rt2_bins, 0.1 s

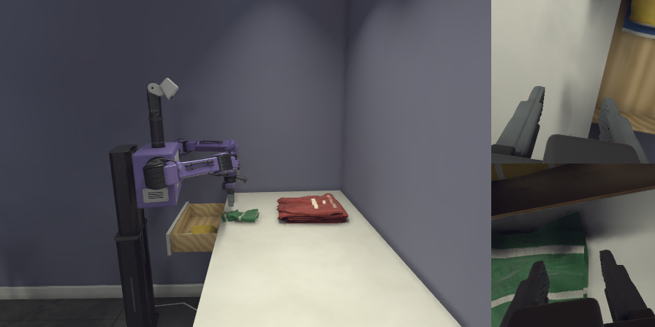R 394 179 864, 0 -4 -100, 15 99 -3, 54. L 424 373 943, 0 -21 -98, -99 14 -3, 57. Base. Camera 283 -1547 1456, 11 97 -21, 99 -12 -3

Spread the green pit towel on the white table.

0 128 128 124 128 128 128 109 128 128 128 128 128 128 100 128 128 128
